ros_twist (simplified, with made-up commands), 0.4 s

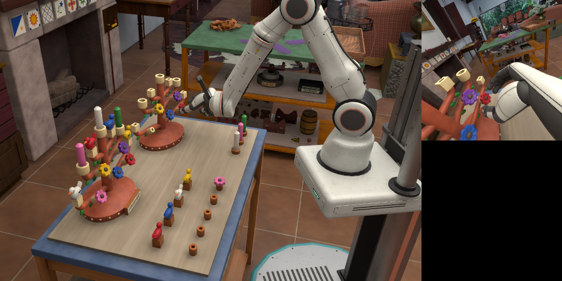R 515 -455 127, 66 -50 -57, -60 -80 0, 50, tips 22 31 176, 34 102 178, 9 102 178, -14 59 88, -31 56 81. Base. Camera 669 1028 879, -14 -84 -52, -99 15 3

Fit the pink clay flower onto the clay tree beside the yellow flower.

twist: {linear: {x: -0.078, y: 0.212, z: 0.048}, angular: {x: 0.10, y: 0.62, z: 0.24}}
gripper: {position: 0.052}
thumb: {thumb_x: 0.000, thumb_y: 0.000, thumb_z: 0.000}
index: {index_x: 0.000, index_y: 0.003, index_z: 0.000}
middle: {middle_x: 0.000, middle_y: 0.000, middle_z: 0.000}
ring: {ring_x: 0.000, ring_y: 0.002, ring_z: 0.012}
little: {little_x: 0.000, little_y: -0.001, little_z: 0.004}
cmd_vel: {linear: {x: 0.000, y: 0.000}, angular: {z: 0.000}}
